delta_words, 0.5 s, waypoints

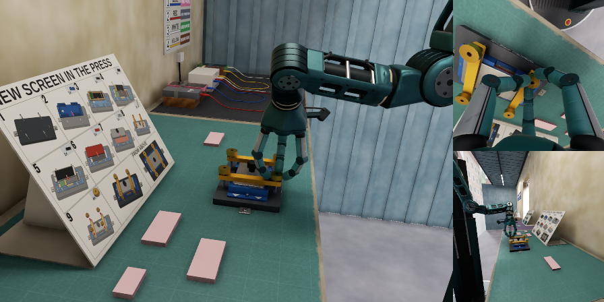R 129 341 752, 0 100 1, -19 2 -98, 17, tips 0 -5 144, 17 10 152, -22 13 154. Base. Camera 408, 2 37 93, 100 -5 0

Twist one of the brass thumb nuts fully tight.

R left 5 up 6 near 6 tipnear 1 ccw 7 open 33t500472506i515509500m489507499 B500500501
